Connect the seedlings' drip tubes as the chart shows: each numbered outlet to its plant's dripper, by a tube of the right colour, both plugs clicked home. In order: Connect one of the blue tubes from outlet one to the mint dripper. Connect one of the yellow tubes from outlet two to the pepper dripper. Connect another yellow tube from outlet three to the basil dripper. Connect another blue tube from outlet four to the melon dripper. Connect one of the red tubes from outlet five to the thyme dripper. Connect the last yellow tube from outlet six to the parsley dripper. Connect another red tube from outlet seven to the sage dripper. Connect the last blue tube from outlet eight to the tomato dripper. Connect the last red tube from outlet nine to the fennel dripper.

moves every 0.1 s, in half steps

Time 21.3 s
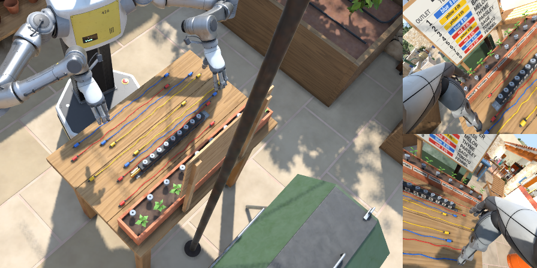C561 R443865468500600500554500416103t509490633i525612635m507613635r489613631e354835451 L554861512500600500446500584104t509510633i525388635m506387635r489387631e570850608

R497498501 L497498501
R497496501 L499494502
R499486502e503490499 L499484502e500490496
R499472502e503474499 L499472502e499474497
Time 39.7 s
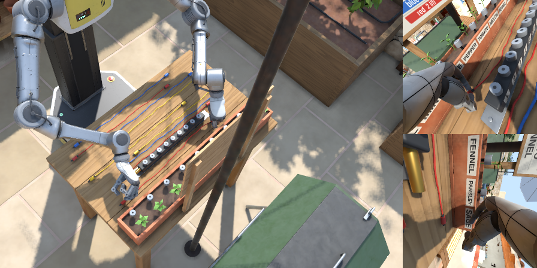C561 R470908391462557427589500454010t517532622i518570624m507547580r490543571e384848446 L564922493500600500474500596000t518459621i519437622m507452567r489453560e536861603

L498478504t503475488
Lt503475488
Lt503475488
Lt503475488
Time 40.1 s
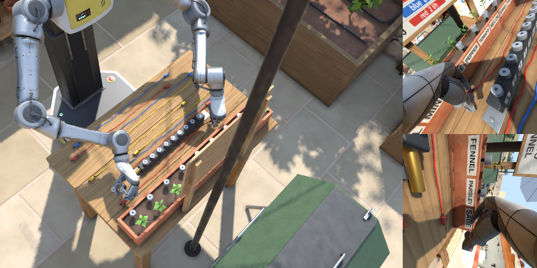C561 R470908391462557427589500454010t517532622i518570624m507547580r490543571e384848446 L564920493500600500474500596000t518459621i519437622m507452567r489453560e536860603

R499500502 Lt503475488
R501508503 L499498502t503475488
R503522503 Lt503475487
R505540504500502500500 Lt503475487
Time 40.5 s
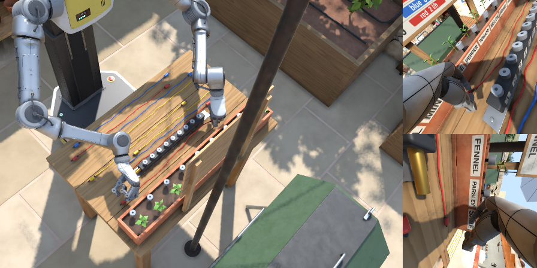C561 R471912391462557427588500453010t517532622i518570624m507547580r490543571e385849447 L564920493500600500474500596000t518459621i519437622m507452567r489453560e536860603

R507556505 Lt503475488
R504558506 Lt502475488
R502552505 Lt502475488
R501540503e522520514 Lt502475488
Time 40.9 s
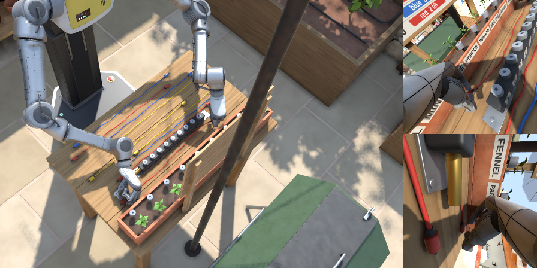C561 R472924391461557428588500452010t517532622i518570624m507547580r490543571e389856452 L564920493500600500474500596000t518459621i519437622m507452567r489453560e536860603

R498530504500500500500e517512510 Lt502475488
R499516502 Lt502475488
R499506502 Lt502475488
R497502501 Lt502475488
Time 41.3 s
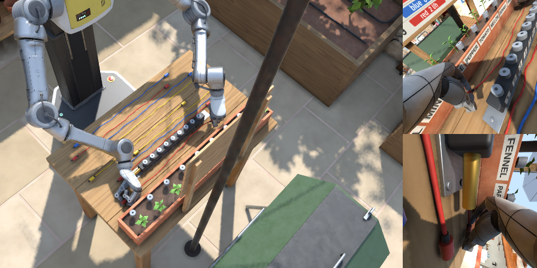C561 R472927392461557428588500452010t517532622i518569624m507547580r490543571e391858453 L564920493500600500474500596000t518459621i519437622m507452567r489453560e536860603

Ri500501500 Lt502475488
Lt502475488
Lt502475488
Rt500501500i500499500 Lt502475488
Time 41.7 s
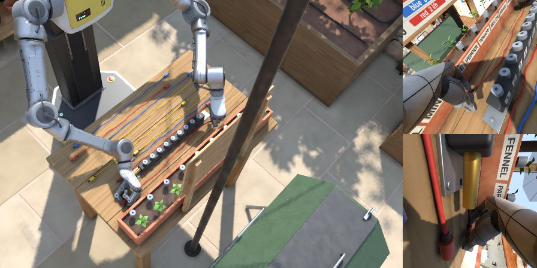C561 R472927391461557428588500452010t517532622i518569623m507547580r490543571e391858453 L564920493500600500474500596000t518459621i519437622m507452567r489453560e536860603

R498502504t501504501i501496501 Lt502475488
Lt502475488
Rt501505500i501495500 Lt502475488
Rt501506500i501494500 Lt502475488
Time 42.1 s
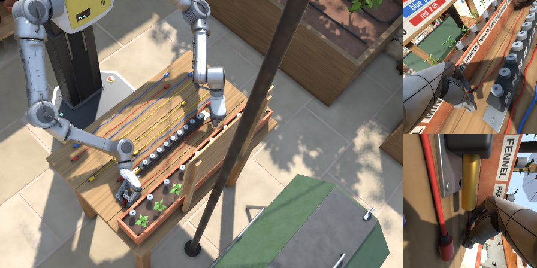C561 R472927392461557428588500452005t517536623i518568624m507547580r490543571e391858453 L565920493500600500474500596000t518459621i519437622m507452567r489453560e536860603

Rt501506500 Lt502475488i504522488
Rt501506500i501493499 Lt502475488
Rt500502499i500497498 Lt502475487
Rt501511495i502487493m500500498r500500498 Lt502475487i503523487
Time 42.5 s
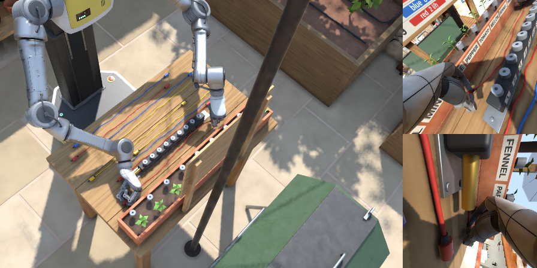C561 R472927392461557428588500452000t518540623i518566624m507547580r490543571e391858453 L564920493500600500474500596000t518459621i520436622m507452567r489453560e536860603

Rt502521490i504478487m500500496r500500497 Lt502475487i503523487
Rt503528485i506473483r500500497 Lt502475488
Rt504528486i505475485m500500497r500500497 Lt502475487
Rt504528486m500500497r500500497 Lt503475487
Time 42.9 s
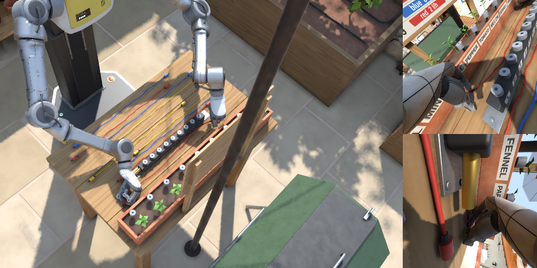C561 R472927392461557428588500452000t518540622i519564623m507547576r490543567e391858453 L564920493500600500474500596000t518459621i520437622m507452567r489453560e536860603

Rt503528485m500500497r500500497 Lt502475487
Rt503528485m500500497r500500497 Lt502475487
Rt503528485m500500497r500501497 Lt503475487
Rt503528485m500500497r500501497 Lt503475487
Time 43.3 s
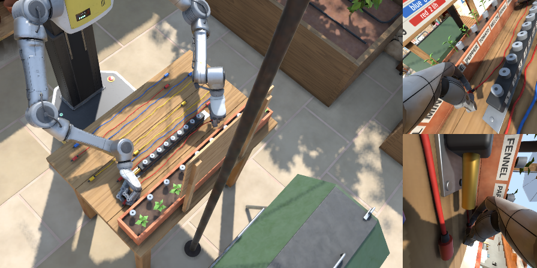C561 R472927392461557428588500452000t518541622i519564623m507547572r490544563e391858453 L564920493500600500474500596000t518459621i520437622m507452567r489453560e536860603

R498498504t503528485m500500497 Lt503475487
R498490504t503528485m500501497r500501498 Lt503475487
R499478502t503528485 Lt503475487
R500468504t503524488i504479489m500501498r499501498 Lt503475487
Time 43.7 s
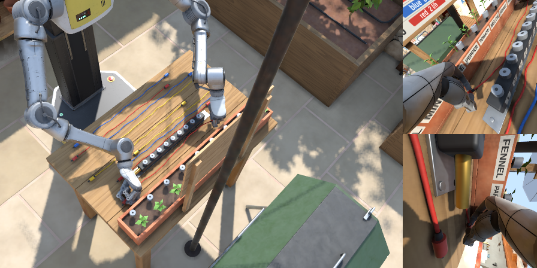C561 R472924392461557428588500453000t518541622i519564623m507548568r489545561e390857452 L565920493500600500474500596000t518459621i520437622m507452567r489453560e536860603

R502464505t502519491i503485493m500501498r499501498 Lt503475487
R502466505t502514494i502489496 Lt503475487
R501476503t501514494r500501500 Lt503475487
Rt501514494 Lt503475487
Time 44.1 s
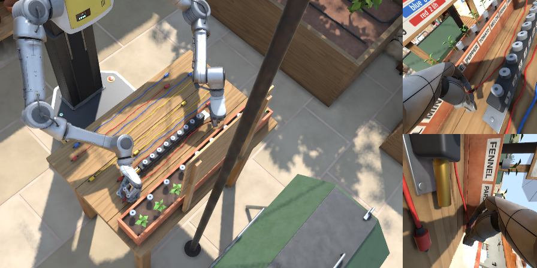C561 R473919392461557428588500453000t518541622i519564624m507549566r489546560e389854450 L564920493500600500474500596000t518459621i520437622m507452567r489453560e536860603

Lt503475487
Lt503475487
R498496504 L499496502t503475487
R496482505500502500500 L498482505500496500500t503475487
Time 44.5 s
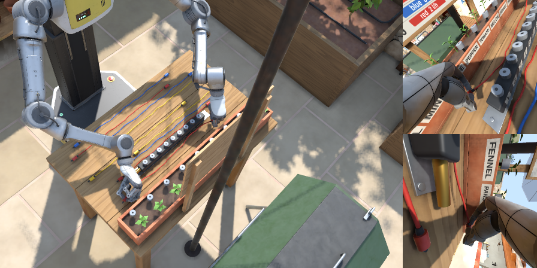C561 R472918393461557428588500452000t518541622i519564624m507549566r489547560e389854450 L565919493500600500473500596000t518459621i520437622m507452567r489453560e536860603

R492464508500504500500 L495464511500490500500t503475487
R486438511500508500500e491472485 L490438517500484500500t503475487
R482418516500510500500e489464480 L485418524500478500500t503475487
R476418524500512500500t502517492i502485493m500500501e486468483 L481418533499474502500t503475487
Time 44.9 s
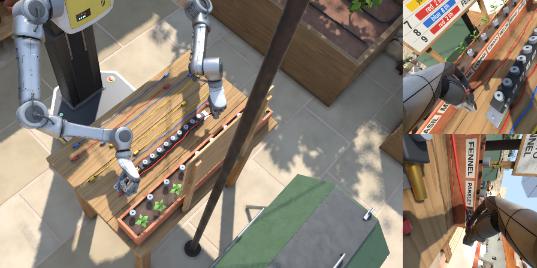C561 R469905395457557430585500448000t518541622i519564624m507549566r489547560e385849447 L562905497500600499460501592000t518459621i520437622m507452567r489453560e538858608

R469430536500514500500t503519491i503483492e485478489 L472432542499474502500t503475487
R457458553499514502500t503522489i504480490e479494497 L460460557500474500500t503475487
R447488571499512502500t503524487i504478488e474510504 L445488570501474503500t503475487
R439506578499512502500t504527485i504476486e472522509 L437506577501476503500t503475487
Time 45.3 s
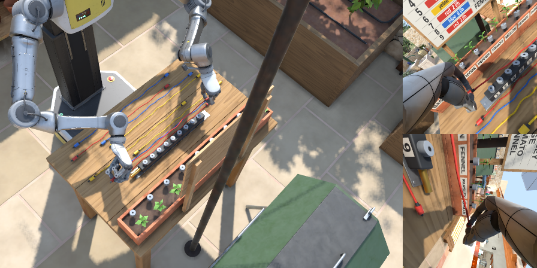C561 R459898408452558434580499441000t518541622i519564623m507549567r489547560e379846446 L553898510499600498443501582000t518459621i520437622m507452567r489453560e537861618

R437514584499514502500t504528484i505475485e475528513 L434516580501476503500t503475487
R440522581499512502500t504528484e477532516 L435522578502478501500t503475487
R446528572499510502500t504528484e481534518 L442528571502482501500t503475487
R455540557501510503500t504528484e487534518 L453540556t503475487
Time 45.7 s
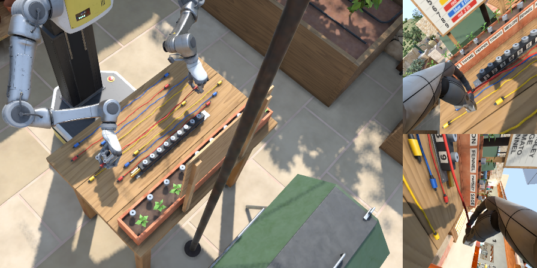C561 R447903424447557437576499435000t518541622i519564623m507549567r489547560e372852449 L540903526499600497431501572000t518459621i520437622m507452567r489453560e531869632

R466550542t504528484 L466552542501500503500t503475487
R474560528t504526486i504477487 L478560530502508501500t503475487
R478564521t503521489i503482491m500500499r500501499 L486564522502512501500t503475487
R481562518500502500500t502516493i501488495 L487562520502512501500t503475487e486508527
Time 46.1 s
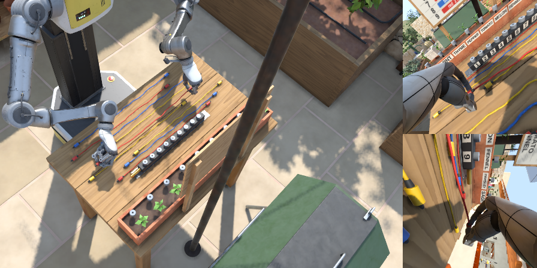C561 R441916429445557439574500433000t518541622i519564623m507549567r489547559e369860453 L535917532498600499436500577000t518459621i520437622m507452567r489453560e525873640

R485558515t502514494i502490496 L487558518500510500500t503475487e487508525
R486546511 L491548516500508500500t503475487
R490534507t502514493m500500501r500499501 L493536510500506500500t503475487
R496522505 L496522505t503475487
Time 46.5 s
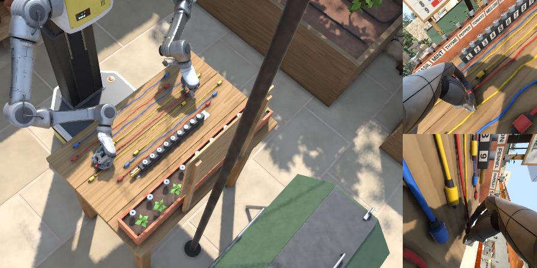C561 R439926431445557439574500433000t518541622i519565624m507549567r489547560e369865456 L534927534498600499440500580000t518459621i520437622m507452567r489453560e523875644

R498512504 L499512502t503475487
Lt503475487
Lt503475487
Lt503475487
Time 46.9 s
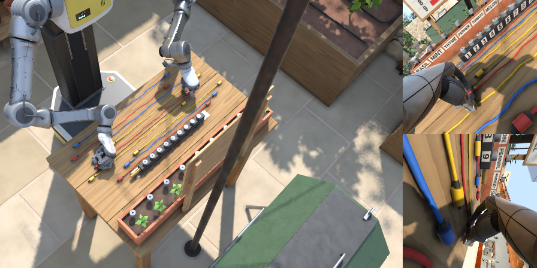C561 R439927432445557439574500433000t518541622i519564624m507549567r489546560e369866457 L534928534498600499440500580000t518459621i520437622m507452567r489453560e522876644

Lt503475487
Rt502511496i501491497 Lt503481491i503517491
Rt500504499i500497499 Lt501493498i501506498
Rt500499500i500501500 Lt500501500i501500500
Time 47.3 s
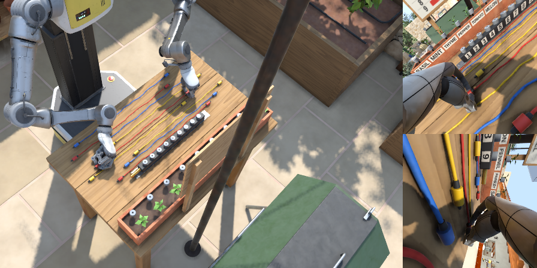C561 R439927432445557439574500433001t518540623i518565624m507549567r489546560e369866457 L534928534498600499440500580000t518460622i519436623m507452567r489453560e522876644

Li501500500
Rt500499499 Lt500500499i500500499
Ri500501500 Lt500500499i500500499
Rt500497500i500503500 Lt500502499i500498499
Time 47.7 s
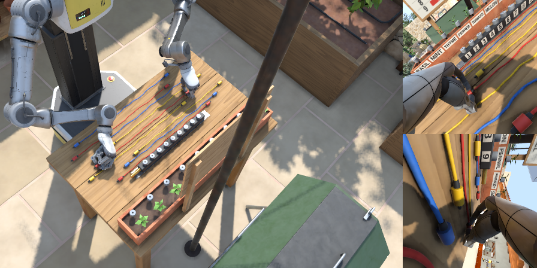C561 R439927432445557439574500433003t518538622i519567624m507549567r489546560e369866457 L534928534498600499440500580003t518462621i520434622m507452567r489453560e522876644

Rt498491500i499507499m500499504r500499503 Lt499506500i499494500m500501504r500501503
Rm500498507r500499506 Lt499507501i498493501m500501506r500503506
Rt499495500i499502500m500498508r500499506 Lt499505501i498497501m500500506r500503507
Rm500499507r500499506 Li499500501m500500507r500502507
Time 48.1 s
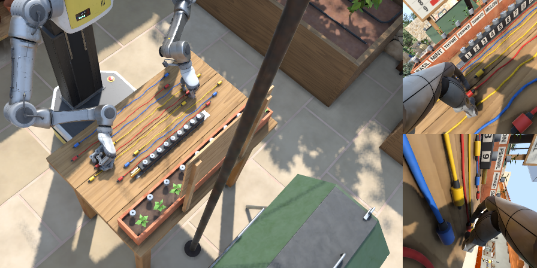C561 R439927432445557439574500433013t516530622i518572624m507547575r489545566e369865457 L534928534498600499440500580012t517469622i518428623m507452574r489456567e522876644

Rm500500505r500499505 Lm500500506
Ri500499500m500501503r500499504 Lm500501505r500500503
Rm500501502 Lm500500502
R497496501e504494495 L497496501m500500501r500500501
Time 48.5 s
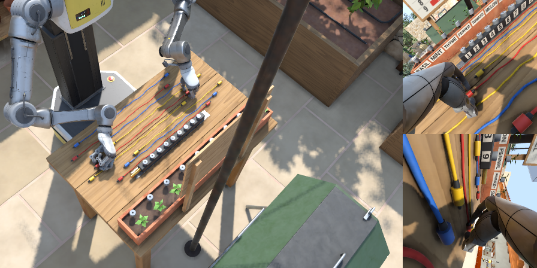C561 R439927432445557439574500433012t516530622i518572624m507547579r489544571e369865457 L534928534498600499440500580012t516469622i518429624m507453579r489456571e522876644

R497486501m500500501 L497486501m500500501
R502474501500498500500 L501474503
R510456502500496500500 L510456502505498493500
R520438504500492500500 L518436499510498487500
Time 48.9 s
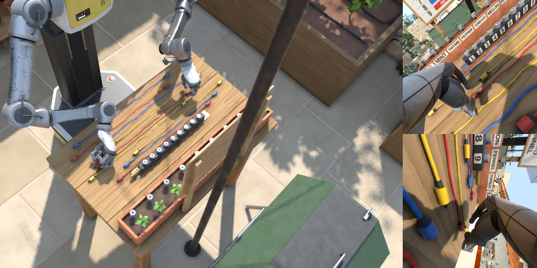C561 R441919432447557438576500435012t516530622i518572624m507547580r489544571e369863455 L535920534502600501439500580012t516469622i518429624m507453580r489457571e524874643

R531422505500488500500e512466477 L529420498517496481500
R540414504500486500500e518460473 L539410500522494475500
R543410506500484500500e522460475 L544406500526494472500
R543414506500484500500e523462477 L544410500528494471500
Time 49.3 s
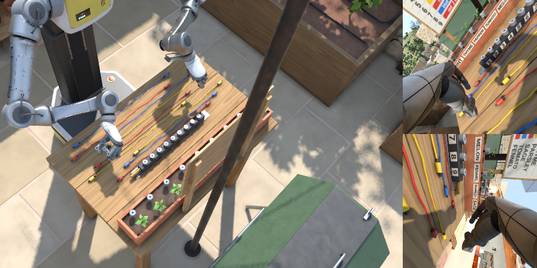C561 R450901432454557432583500444012t516530622i518572624m507547580r489544571e371855450 L545902535519597517436499577012t516469622i518429624m507453580r489457571e533866634

R543434506500482500500 L542430499528494471500
R541462507498482499500 L542460499526494470500
R537500505498484499500 L540498498526494470500e514480449
R537528505500484500500 L538528499526494470500e506492452
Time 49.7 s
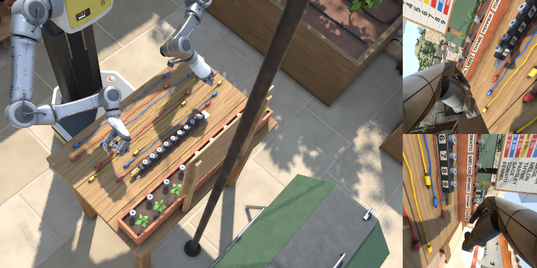C561 R459896433463557427589500455012t516530622i518571624m507547580r489544571e375851448 L555896535538585537432498574012t516469622i518429624m507453580r489457571e538859622

R537542505500482500500 L538544499526494470500
R535544505500482500500 L537548501526494472500
R532544506500482500500 L535546500524496471500
R531542505501482498500 L532546501523496473500
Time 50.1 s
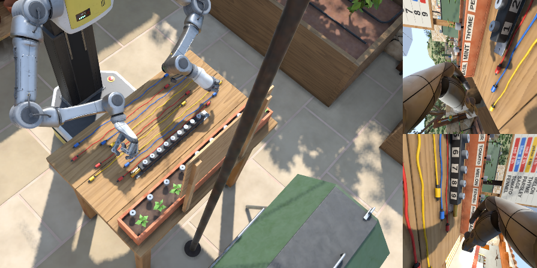C561 R468906434473557422594501467012t516530622i518571624m507547580r489544571e379854449 L564906536552566554429499570012t516469622i518429624m507453580r489457571e537861613

R523532503501486498500e510504502 L524536500518496479500
R514522504501490498500 L515522500510498487500
R507510503 L507510503505500493500
L501502503
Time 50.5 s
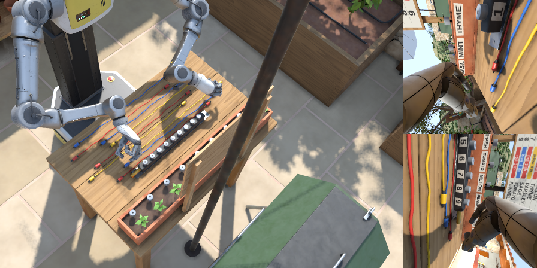C561 R471910434478557421596500473012t516530622i518571624m507547580r489544571e380855450 L567910536556557560428500569012t516469622i518429624m507453580r489457571e535863608

hold
hold
R499508502 L499510502t500499500i500501500
R499522502 L499522502t500497500i500503499
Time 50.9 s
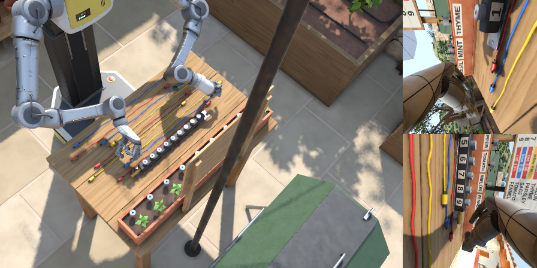C561 R471912434478557421596500473012t516530622i518571624m507547580r489544571e380855450 L567912536557557559428500569011t517469622i518429624m507453580r489457571e535863608

R499538502 L499538502t500499500i500501500
R498548499 L499550502e488512493
R498550499500500500500 L499550502498502499500
R499546502 L499544502
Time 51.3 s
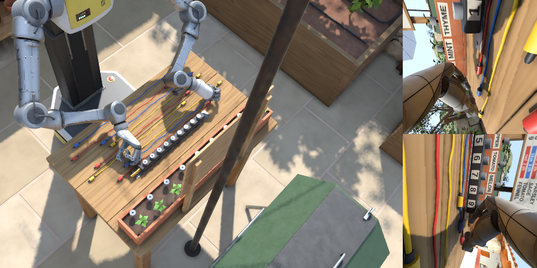C561 R471922434477557421596500472012t516530622i518571624m507547580r489544571e381860453 L568922536557557559428500569010t517468622i518430624m507453580r489457571e533866607

R498534504 L498534504
R498524504e508508506 L499524502
R497514501 L499514502
R500506500 L499508502500500500500
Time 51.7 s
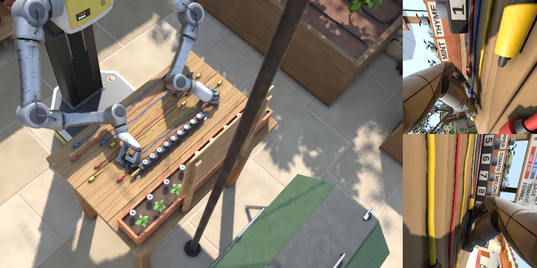C561 R471927434477557421596500473012t516530622i518571624m507547580r489544571e382862454 L568927536557557559428500570010t517468622i518430624m507453580r489457571e531868607

hold
hold
Li500501500
hold
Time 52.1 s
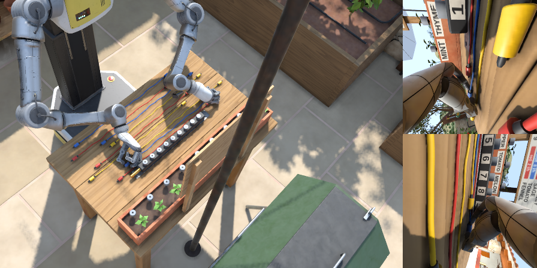C561 R471927434478557421596500473012t516530622i518571623m507547580r489544571e382862455 L568927536557557559428501569010t517468622i518430624m507453580r489457571e530869606

Rt500502500i500499500 Lt500499500i500502500
Rt501505500i501495500 Lt501496500i501505500
hold
Rt501505500 Lt501496500i501506499
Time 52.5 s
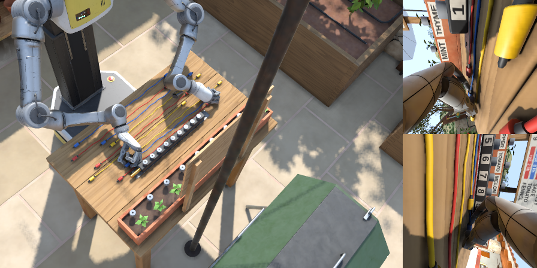C561 R471927434478557421596500473007t517535622i518569624m507547580r489544571e382862455 L568927535557557559428501570007t517465622i518432624m507453580r489457571e530869606

Rt501505500i501494500 Lt501496500i501506499
Rt501505500 Lt501496500i501506499
Rt501505500i501494499 Lt501495500i501506500
R496504500t500502500i501493499 Lt501495500
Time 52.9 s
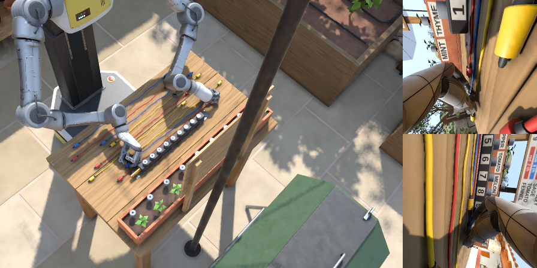C561 R471927434478557421596500473002t518539623i518567625m507547580r489544571e382862455 L568927535557557559428501570001t518462623i518435625m507453580r489457571e530868606

Rt501510496i502488494m500500499r500500499 Lt500495498i501506497
Rt502520491i504480488m500500496r500500497 Lt502484493i504517491m500500497r500500498
Rt503528485i506473482 Lt503474487i506526483r500500497
Rt503528486i504477486m500500497r500500497 Lt503472486i505528482m500500496r500500497
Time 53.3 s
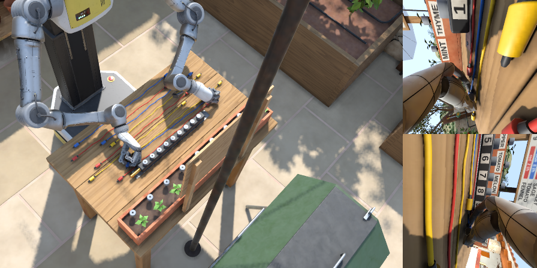C561 R471927434478557421596500473000t518540622i520563622m507547576r489544568e382862454 L568927536557557559428501570000t518460622i520436623m507453577r489457569e531868606

Rt503527486m500500497r500500497 Lt503473486m500500497r500500497
Rt503528486i504477487m500500497r500500497 Lt503472486m500500497r500500497
Rt503527486m500500497r500501497 Lt504472486m500500497r500500497
Rt503527486m500500497r500501497 Lt504472486m500500497r500499497
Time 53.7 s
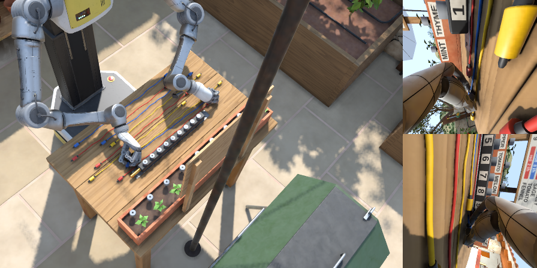C561 R471927434478557421596500473000t518540622i519563622m507547573r489545564e382862454 L568927535557557559428501570000t518460622i519437623m507453573r489456565e530869606

Rt504527486m500500497r500501497 Lt503472486m500500497r500499497
Rt504527486m500500497r500501497 Lt503472486m500500497r500499497
Rt504527485m500501497 Lt503472486m500500497r500499497
R497498501t504528485r500501498 L498496504t503472486m500499498
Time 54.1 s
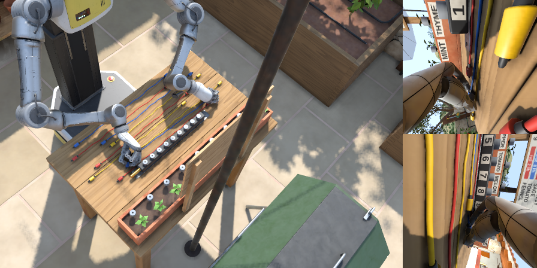C561 R471927434478557421596500473000t518540622i519563622m507548569r489546561e382862454 L568927535557557559428501570000t518460622i519437623m507453569r489455561e530868606

R498490504t504528485r500501499 L497488501t503472486m500499498r500499499
R500478504t504528485m500501499 L497478501t503474487i505525484r500498499
R501468503t503523488i503481491 L496468500t502479491i504521489m500499498
R500464504t502518491i502486494m500501498r500501499 L496464500t502485494i503516492m500499498r500499498
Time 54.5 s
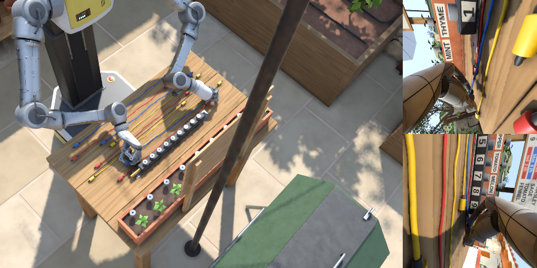C561 R471922434477557421596500473000t518540622i521563623m507549567r489547560e381861454 L567922535557557559428500570000t518460622i519437624m507452567r489453560e532867607

R500466504t502513494i501491497 L496466498t501487495i502514494r500500499
R501478503t502513494 L498480499t501487494i502514493
Rm500500501 Lt501486494m500500501r500500501
Lt501486494
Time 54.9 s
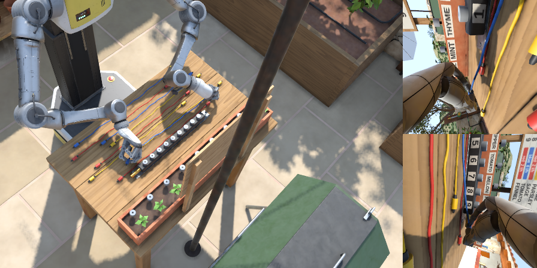C561 R472919435478557421596500473000t518540622i520564623m507549567r489547559e381859453 L567919535557557559428500570000t518460622i519437624m507451567r489453559e533866607

Lt501486495
Rr500499501 Lt501486495
Lt501486495
Lt501486494
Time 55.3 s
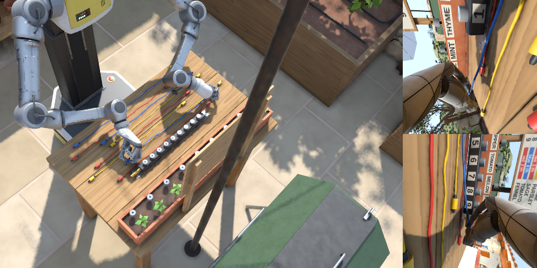C561 R472919435477557421596500473000t518540622i520564624m507549567r489547560e381859453 L567919535557557559428500570000t518460623i519437624m507451567r489453560e532866607

Lt501486494
Lt501486494
Lt501486495
Lt501486495
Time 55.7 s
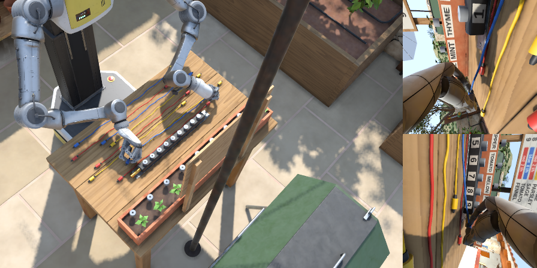C561 R472919435477557421596500473000t518541622i520564624m507549567r489546560e381859453 L567919535557557559428500570000t518460622i519437624m507451567r489453560e532866607

Lt501486494
Lt501486494
Lt501486494
Lt501486495
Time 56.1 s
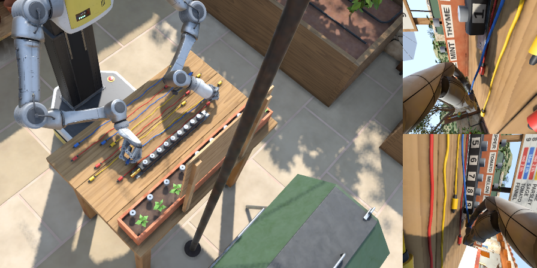C561 R472919435477557421596500473000t518541622i520564624m507549567r489546560e381859453 L567919535557557559428500570000t518460622i519437624m507451567r489453560e532866607

R499498502 Lt501486495
Lt501486495
Lt501486494
hold
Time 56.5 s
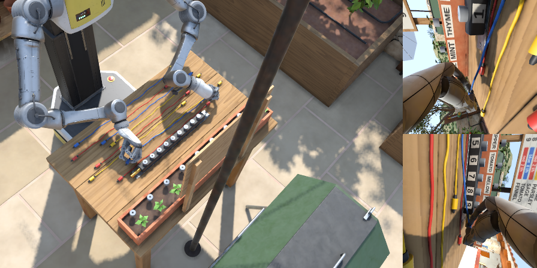C561 R472919435477557421596500473000t518541622i520565624m507549567r489546560e381859453 L567919535557557559428500570000t518460622i519437624m507451567r489453560e532866607

hold
hold
hold
hold
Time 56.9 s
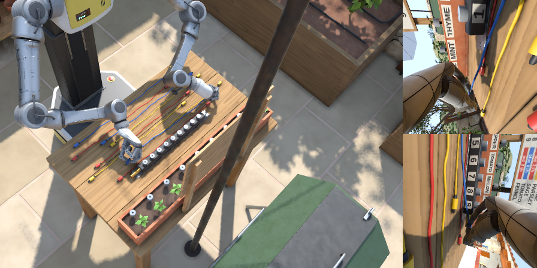C561 R472919435477557421596500473000t518541622i520565624m507549567r489546560e381859453 L567919535557557559428500570000t518460622i519437624m507451567r489453560e532866607

R502490505503504497500 L500490504495498502500
R506480507508506492500e506494496 L504478506489496504500e511488509
R509466510513508486500e502490495 L507466510482492507500
R511454516518512479500e498492495 L508456512475490511500
